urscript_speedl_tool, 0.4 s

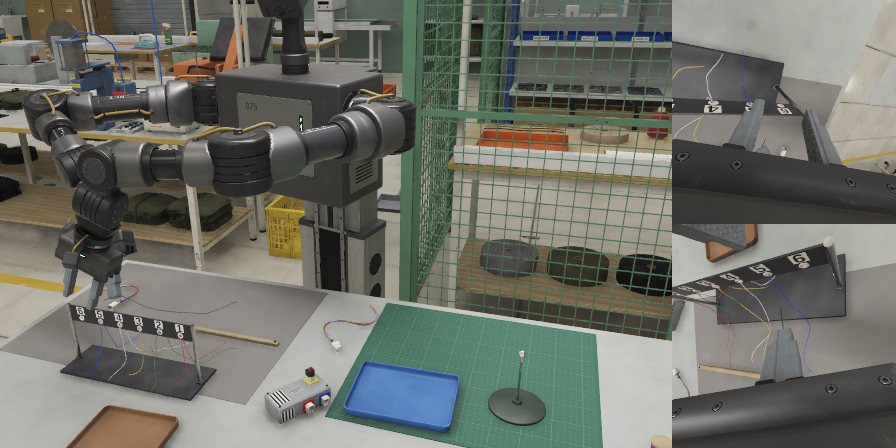R -476 612 1133, 21 81 -54, -93 33 14, 0. L -502 567 1038, -37 93 7, -88 -37 30, 44. Base. Camera 1537, -1 38 92, 100 3 0

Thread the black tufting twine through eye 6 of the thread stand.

speedl(in_tool([0.029, 0.059, 0.021, 0.12, 0.09, -0.02]), a=5) # right
rq_move(255) # right
speedl(in_tool([0.000, 0.000, 0.000, 0.00, 0.00, 0.00]), a=5) # left
rq_move(153) # left
set_base([0.000, 0.000, 0.000])
